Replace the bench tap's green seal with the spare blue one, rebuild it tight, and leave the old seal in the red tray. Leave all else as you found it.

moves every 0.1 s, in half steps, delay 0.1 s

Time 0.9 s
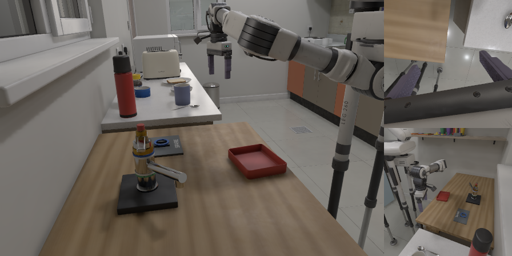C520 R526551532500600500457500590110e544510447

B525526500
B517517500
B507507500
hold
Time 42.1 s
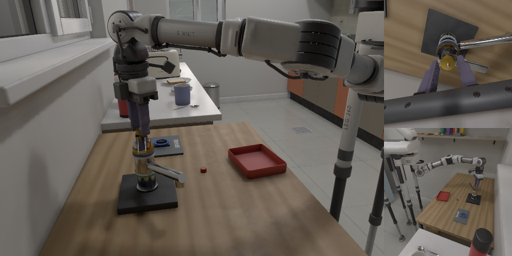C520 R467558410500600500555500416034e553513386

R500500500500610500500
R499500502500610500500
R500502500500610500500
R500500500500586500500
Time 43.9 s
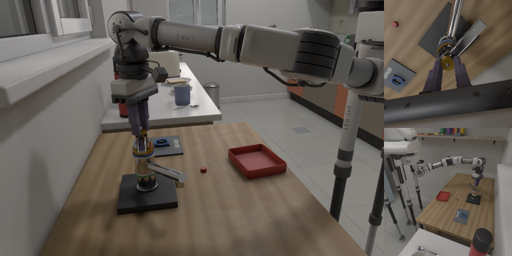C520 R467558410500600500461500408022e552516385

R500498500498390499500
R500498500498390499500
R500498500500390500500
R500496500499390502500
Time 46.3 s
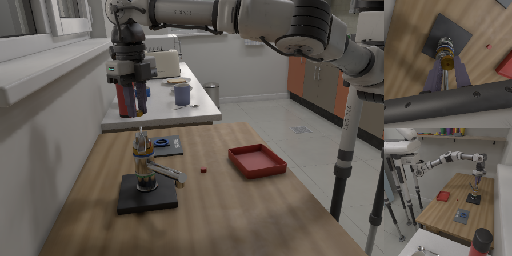C520 R465549418500600500564500577022e551504395

R480580569500510500500
R479582566500510500500
R481582567500510500500
R480580569502508501500
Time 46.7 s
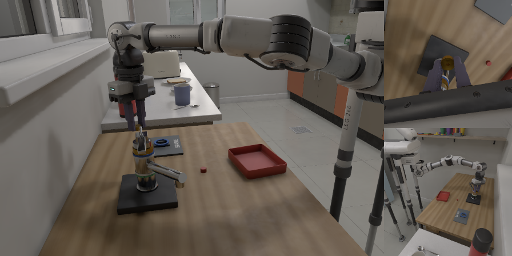C520 R460567434500600500570500572022e543514403

R480580569502508501500
R479582566500510500500
R481584558499508502500
R487584547499506502500
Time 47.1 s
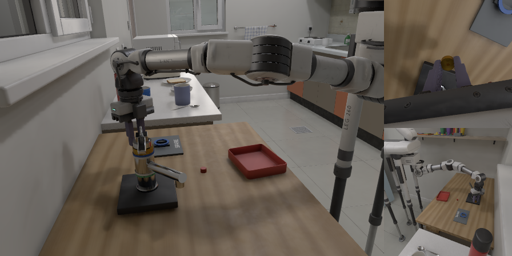C520 R457581446500600500574500568022e539521409

R492570528
R496554512500502500500
R499536502
R500524500
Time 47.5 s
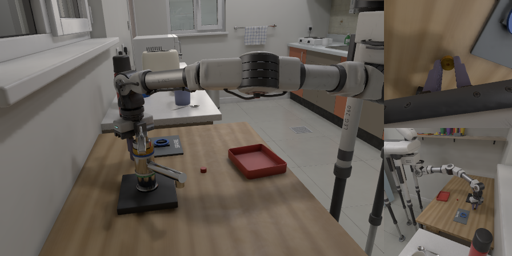C520 R454596452500600500576500565022e536529415

R500510500
hold
hold
R500502500500500500520
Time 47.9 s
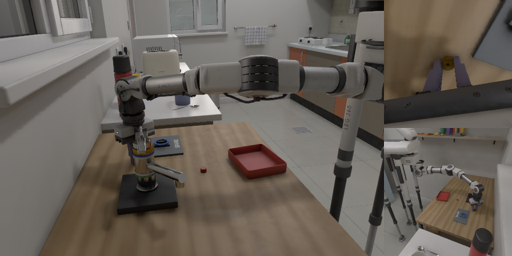C520 R454599452499600500576501565022e536530415

hold
hold
hold
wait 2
R501488498500502500500
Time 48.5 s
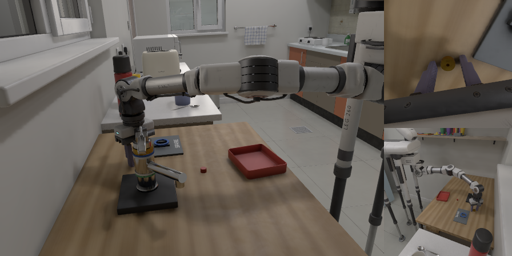C520 R454599453499600500576501565042e536531415

R501468498500504500500
R504446484500510500500
R510428463500520500500
R518420439500526500500
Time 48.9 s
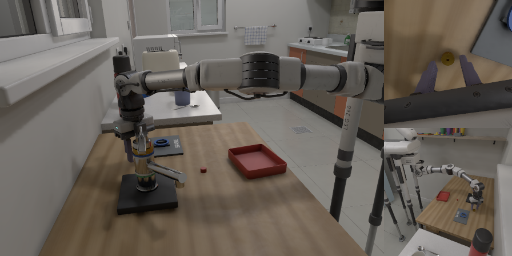C520 R455593452499600500578501563042e537528413

R522418428500528500500
R523420422501530498500
R524420420501530498500
R524422420500530500500
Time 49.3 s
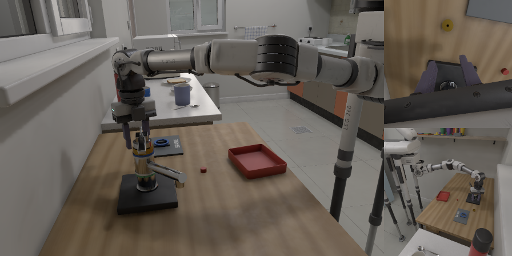C520 R459577438499600500589501546042e542518402

R525422421500528500500
R523422422500528500500
R522424423501528498500
R519434433501524498500
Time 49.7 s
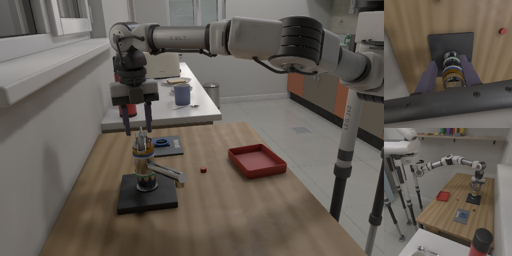C520 R464561421499600500596501527042e550510393

R515450449500518500500
R509470469498512499500
R505488487498506499500
hold
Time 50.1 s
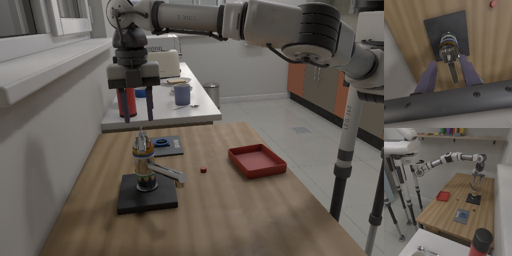C520 R467550411499600500599501513042e554506389

hold
hold
R500516500
R502534501
R500548500
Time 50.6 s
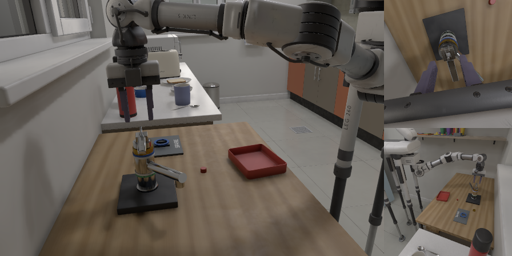C520 R467551410499600500599501512042e554506389

R500550500
R500540500
R500526500
hold
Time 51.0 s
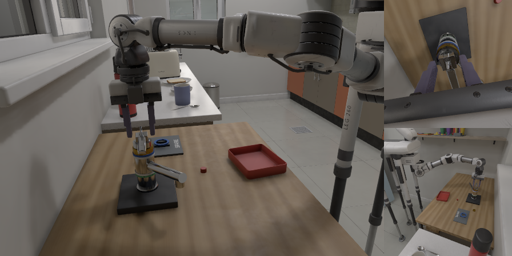C520 R467560410500600500599500513042e554510386

R500504500
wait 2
R500500500502500501460
R500500500502500501460
R500500500500500500460
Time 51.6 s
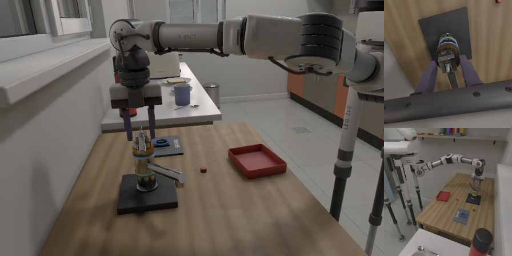C520 R467562410499600500599501513041e554511385

R500500500500500500466
hold
hold
R500492500
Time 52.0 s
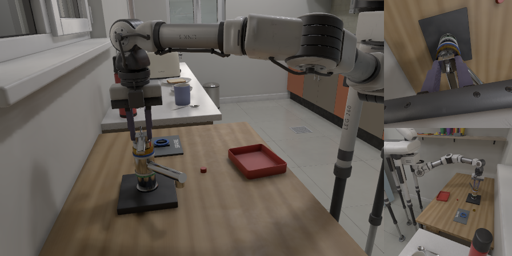C520 R467562410499600500599501513027e554511385

R500480500
R500462500
R500446500
R509426496
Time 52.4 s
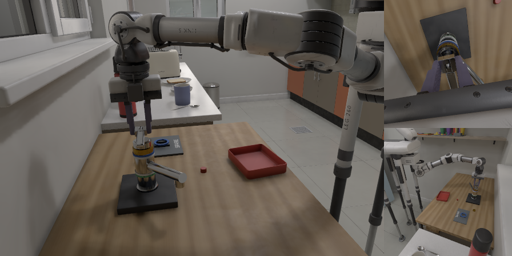C520 R467557410499600500599501513027e554509386

R529412488
R550418474
R568442465503500499500e554480449
R576484463e560506428
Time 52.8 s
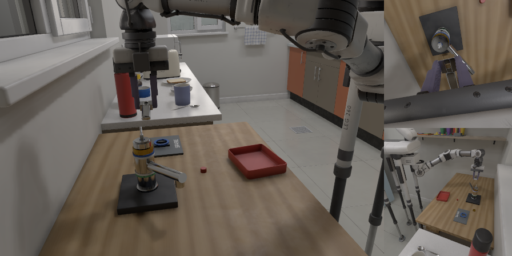C520 R474541407499600500599501512027e559501385

R577532461503500499500
R574566462503500499500
R574582462503500499500
R573586464504500500500
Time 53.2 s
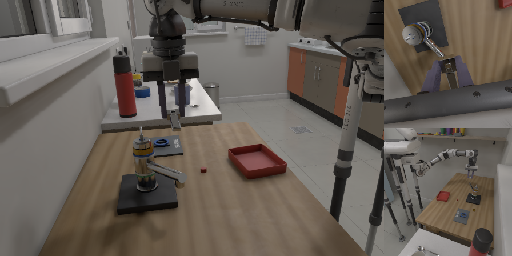C520 R490548399499600502599501513027e573503370

R573586464
R572584465503500499500
R572584465503500499500
R572586465
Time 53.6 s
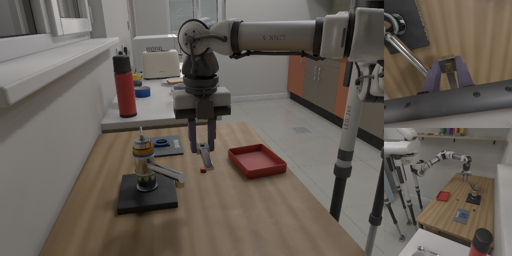C520 R506568390499600504599501513027e591511355

R571586463503500499500
R568586465503500499500
R564590468e565550471
R549584476502500501500e548550478
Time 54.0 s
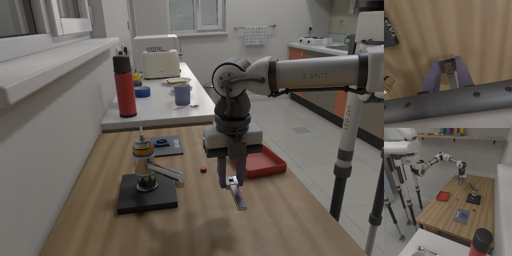C520 R519584384499600506599500513027e602517350

R527572487e525540486
R509554496e505522494
R503536499
R500518500
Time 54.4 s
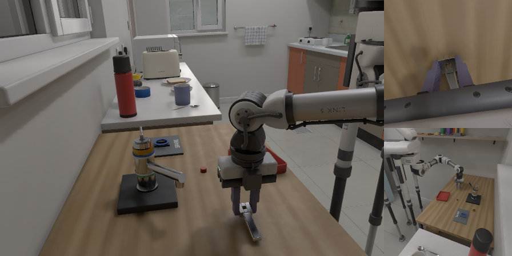C520 R524598381499600507599500513027e608525347

R500508500
hold
hold
R500504500504500500532
hold
